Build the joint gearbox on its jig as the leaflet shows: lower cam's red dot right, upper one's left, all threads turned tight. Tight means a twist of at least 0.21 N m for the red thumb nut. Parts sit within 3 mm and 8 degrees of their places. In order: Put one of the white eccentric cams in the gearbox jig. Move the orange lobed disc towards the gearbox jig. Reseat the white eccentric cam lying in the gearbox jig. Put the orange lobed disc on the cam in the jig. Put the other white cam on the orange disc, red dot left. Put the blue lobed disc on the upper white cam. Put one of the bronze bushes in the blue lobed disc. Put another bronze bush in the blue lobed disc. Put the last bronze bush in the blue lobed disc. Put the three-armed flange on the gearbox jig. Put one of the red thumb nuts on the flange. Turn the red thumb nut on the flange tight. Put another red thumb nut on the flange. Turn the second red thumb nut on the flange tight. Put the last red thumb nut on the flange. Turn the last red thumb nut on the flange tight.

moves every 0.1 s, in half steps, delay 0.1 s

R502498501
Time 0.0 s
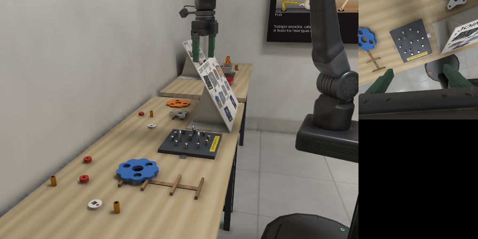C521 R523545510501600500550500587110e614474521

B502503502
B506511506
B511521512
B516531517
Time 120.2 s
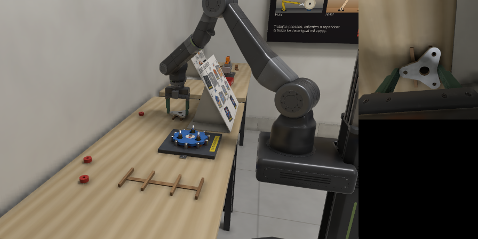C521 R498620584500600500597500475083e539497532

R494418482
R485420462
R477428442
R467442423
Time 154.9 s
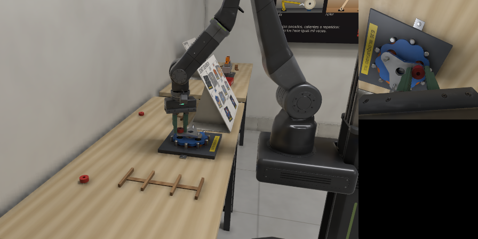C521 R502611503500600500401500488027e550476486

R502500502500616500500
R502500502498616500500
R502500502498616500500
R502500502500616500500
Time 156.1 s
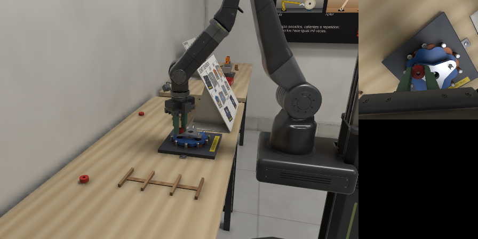C521 R502611503500600500580499560027e550476486

R502500502500614502500
R502500502500614502500
R502500502500616502500
R502500502500616502500
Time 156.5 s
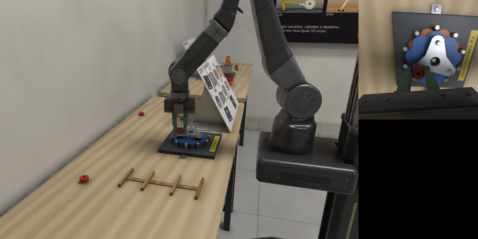C521 R502611503501600500597499477027e550476486

R502500502500616502500
R502500502500608502511
R502500502502566502500
R502500502502524502500
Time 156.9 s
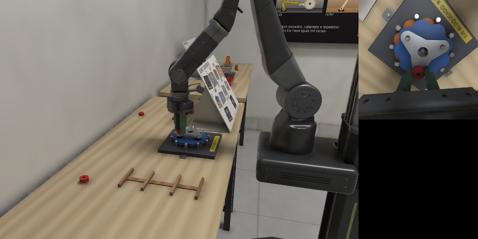C521 R502612503501600500551499414027e550476486

hold
hold
hold
R502498500500490500500
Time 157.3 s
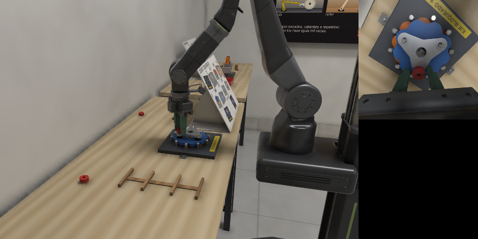C521 R502612504500600500547500412038e550476486

R502498500500450500500
R500498500500408500500
R500498500500390500500
R502498500500386500500
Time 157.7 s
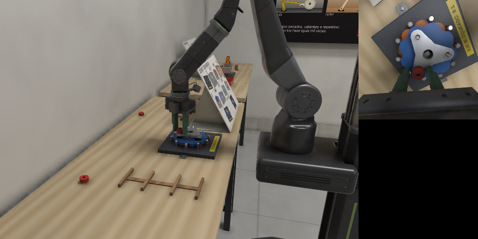C521 R502611504500600500582500443038e550476486

R502500500500386500500
R502500500500386500500
R502500500500386500500
R502498500500386500500
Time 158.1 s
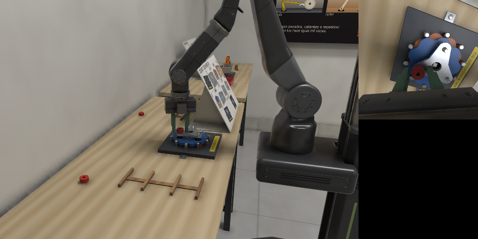C521 R502612504500600500597500526038e550476486

R502498500500386500500
R502498500500386500500
R502500500502386500500
R500500500502386500500
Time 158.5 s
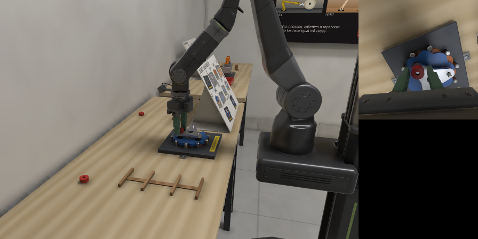C521 R502611504500600500543500590038e550476486

R502498500500384500500
R502498500500384500500
R502498500500386500500
R502500500502386500500
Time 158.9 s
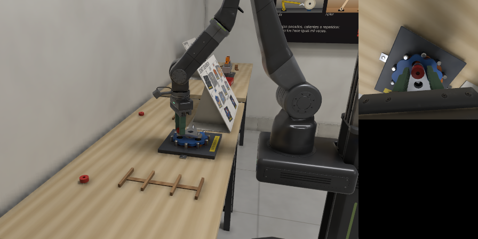C521 R502611503500600500457500591038e550476486

R502500500502386500500
R502500500500386500500
R502498500500386500500
R502498500500386500500
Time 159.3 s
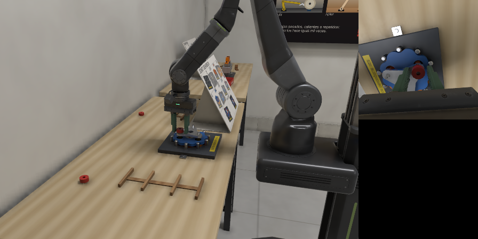C521 R502612504500600500403500526038e550476486

R502498500502386500500
R500500500502386500500
R502500500500386500500
R502498500500394500481
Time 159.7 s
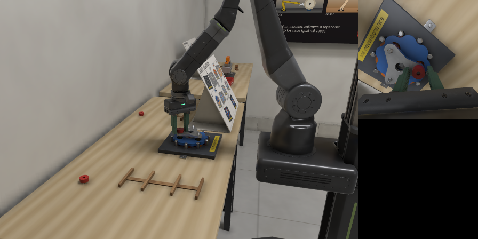C521 R502612503500600500418500443038e550476486

R502498500500434500500
R502498500500476500500
hold
hold
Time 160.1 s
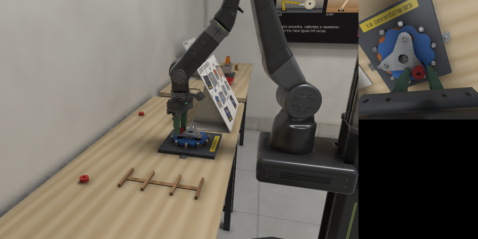C521 R502611503500600500448500415028e550476486

hold
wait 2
R502500502500548500500
R502500502500596500500
R502500502500612500500
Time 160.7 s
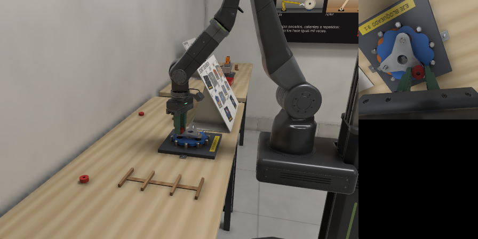C521 R502611503500600500436500423027e550476486

R502500502500612500500
R502500502500614500500
R502500502500614500500
R502500502500614500500
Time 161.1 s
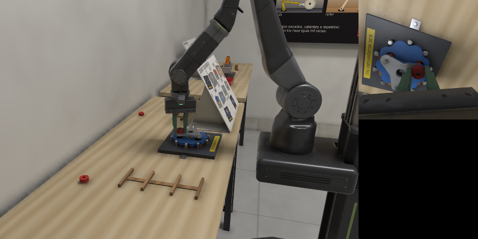C521 R502611503500600500400500497027e550476486

R502500502500614502500
R502500502500614502500
R502500502500614502500
R502500502500612502500
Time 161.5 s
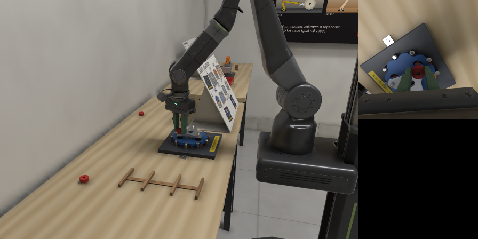C521 R502612503500600500432500574027e550476486

R502500502500612502500
R502500502500614500500
R502500502500614500500
R502500502500614502500
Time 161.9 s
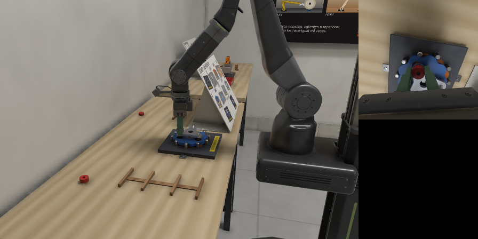C521 R502612503500600500511500599027e550476486

R502500502500614502500
R502500502500614500500
R502500502500614502500
R502500502500612502500
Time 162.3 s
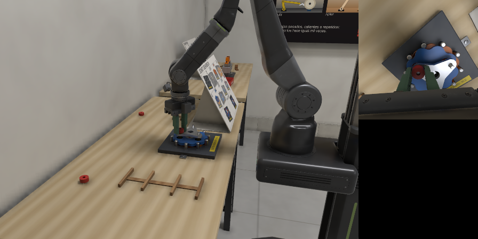C521 R502612503500600500582500557027e550476486

R502500502500608502500
R502500502500592502500
R502500502500570502500
R502500502500554502500
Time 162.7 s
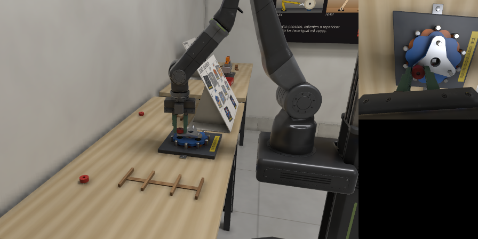C521 R502612503501600500599500483027e550476486

R502500502500544502500
R502500502500536502500
R502500502500532500500
R502500502500532500500
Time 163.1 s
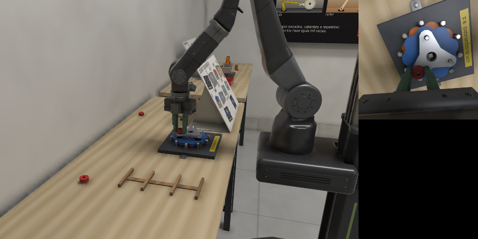C521 R502612503500600500588500452027e550476486

R502500500500530500500
hold
R500500500500506500500
hold
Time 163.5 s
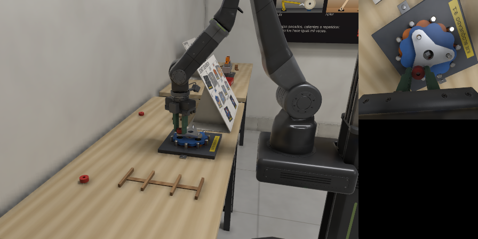C521 R502612503500600500578500437027e550476486

hold
R502500500500502502510
hold
hold
hold
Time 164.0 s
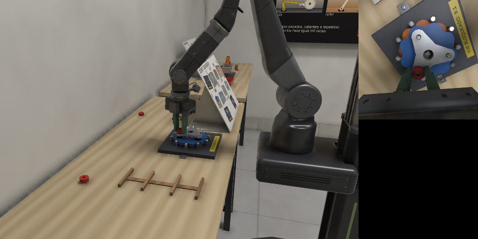C521 R502612503500600500578500437027e550476486

hold
hold
R502486500
R500464500
R490448492500492500500
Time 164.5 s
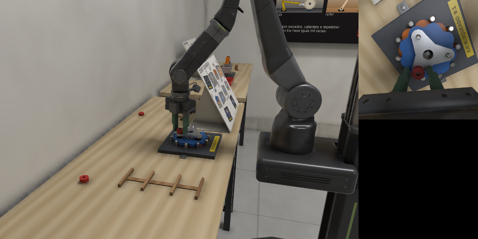C521 R502611503500600500577500436037e551475486

R474442476500476500500
R455456457500458500500
R435478443500442500500
R425496435500434498503
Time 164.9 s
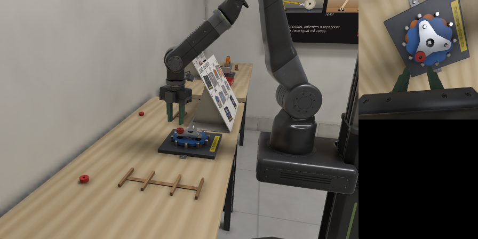C521 R496600498499600500587501451037e557473483

R423500433500432498500
R423500433500432500500
R423500433500432502500
R423500433500432502500
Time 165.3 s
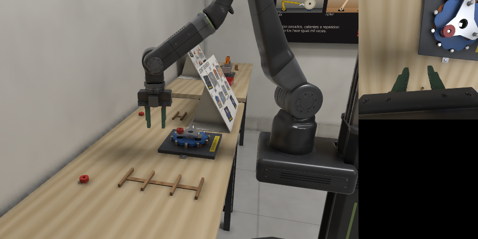C521 R479599484501600500600499500040e547478477

R425498433498432500500
R425498433498432500500
R425498433500432502500
R425498435500432502503
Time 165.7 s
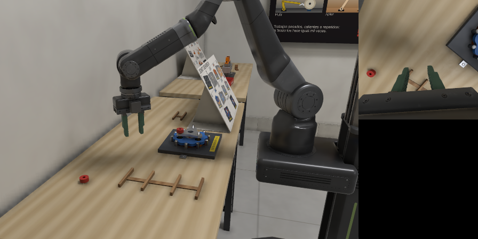C521 R462599469501600500586499551040e536486469

R425498435500432500500
R423500435498432500500
R425502435498434500500
R431514439500438502500
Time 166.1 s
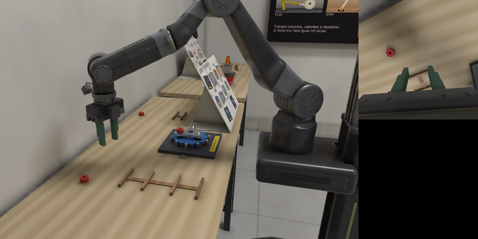C521 R444599454501600500549499587043e525497462

R439536447500444502500
R455556461500458500500
R474570478498476500500
R490566492498490502500
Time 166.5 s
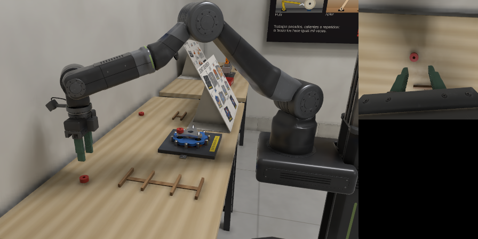C521 R431607442501600501510499599043e515512454

R500552500
R504530500
R502510502
R502500502
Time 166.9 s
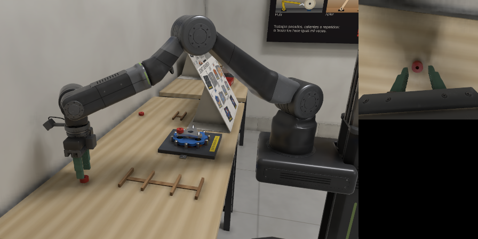C521 R429619441500600500506500600043e511518453

R502498502
hold
R502504500
R502516500
R502524498500502500500
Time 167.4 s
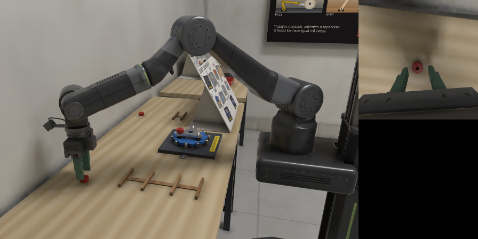C521 R429620441500600500506500600043e511519453

R502524498
R502514500
R502504502
hold
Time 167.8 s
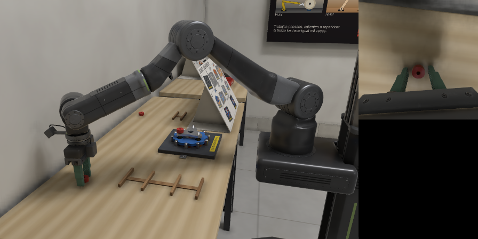C521 R429625440500600500507500600043e510522452

R502498502500500500476
hold
hold
hold
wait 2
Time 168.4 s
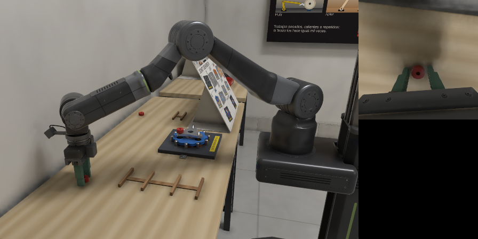C521 R429625440500600500507500600029e510522452

hold
hold
hold
R502498500500500500490
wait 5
R502474502
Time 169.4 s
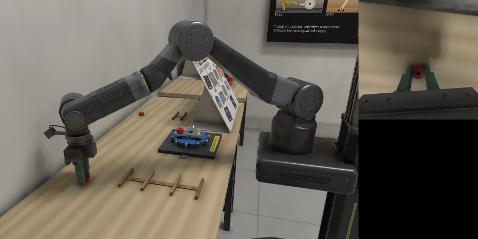C521 R429625440500600500507500600026e510522452

R502450502
R506430504
R510424506500494500500
R524422516500480500500
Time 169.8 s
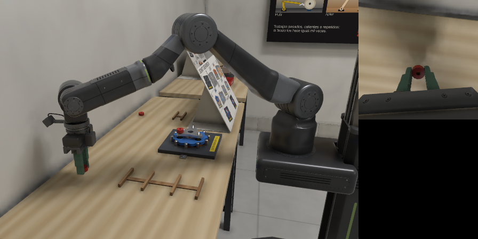C521 R430614440500600500506500600026e512517453

R542430527500466500500
R565450541500448500500
R579474551500436500500
R585490555500428500500
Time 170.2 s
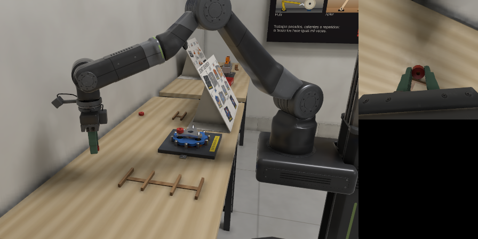C521 R440601447500600500474500597026e521503457

R587496555502426500500
R589498556502426500500
R591496556500426498500
R589496556500426498500
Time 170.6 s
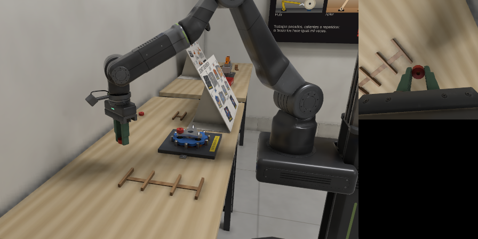C521 R459601459499600500427500568026e533489464

R589498558502424500500
R589498556502424500500
R589498556500426500500
R589498556500426500500
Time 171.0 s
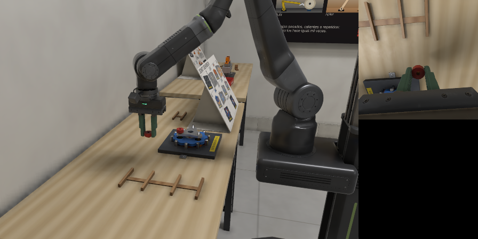C521 R478601472500600500402500517026e545480471

R589498556502424500500
R589498556502424500500
R587500557502426500500
R587500557500426498500
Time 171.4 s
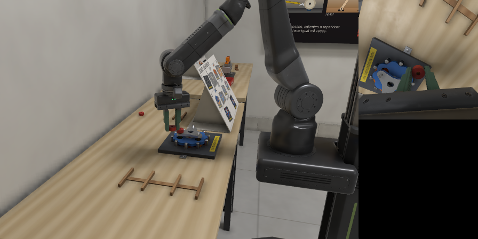C521 R497601485499600500408499461026e557473477

R587500557500426498500
R581506553502430500500
R571516545502440500500
R544526527502464500500
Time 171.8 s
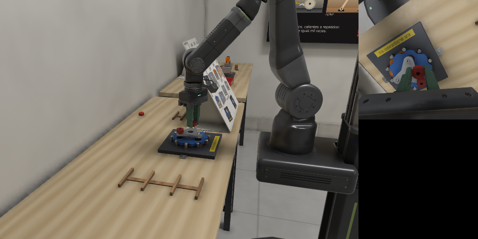C521 R515602496500600500441500419026e568469482

R518530510500486500500
R504522502
R500508500500498500500
hold
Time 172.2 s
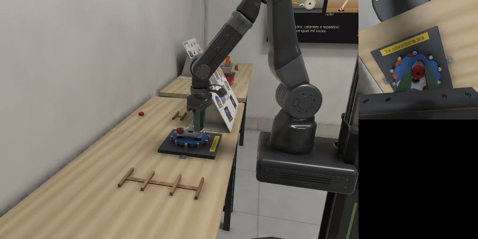C521 R519607499500600500450500413026e565469484

hold
hold
hold
R500500500
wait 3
R500502500
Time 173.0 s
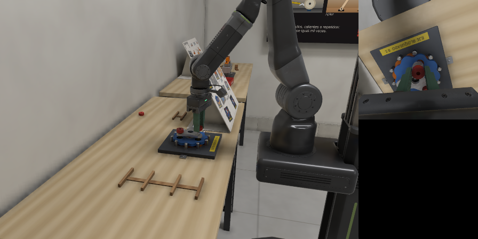C521 R519607499500600500451500413026e565470484

R500506500
R500508500
R500510500
R500510500
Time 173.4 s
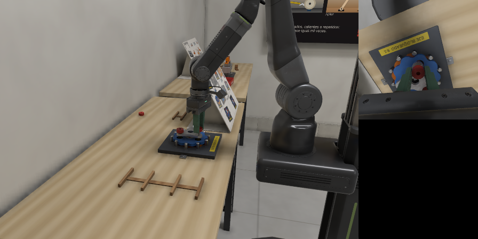C521 R519609499500600500451500413026e563470484

R502508500
R502506500
hold
hold
R500502500500548500500
